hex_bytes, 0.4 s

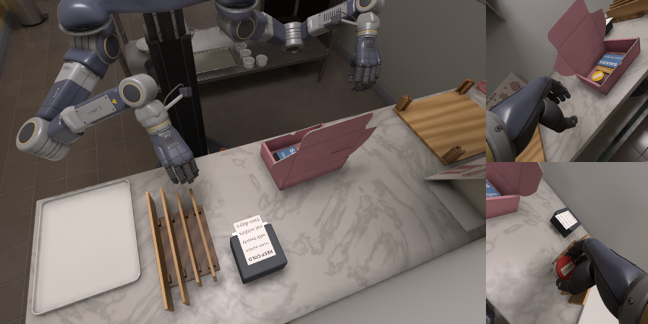R -144 608 379, 1 100 -2, 62 -3 -78, 45, tips 15 17 124, 21 77 125, 4 77 126, -12 71 122, -28 73 109. L 384 560 695, 0 99 -17, 1 17 99, 42, tips 15 -18 124, 21 -75 126, 4 -76 125, -13 -76 122, -27 -78 109. Base. Camera 1567, 2 83 55, 100 -3 0

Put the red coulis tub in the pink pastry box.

D2B9DB82180E7F37A8AEE8008008008008008008008008008008008008008008007FB802802800800800903800800800800800800800800800800800800800800800800800800
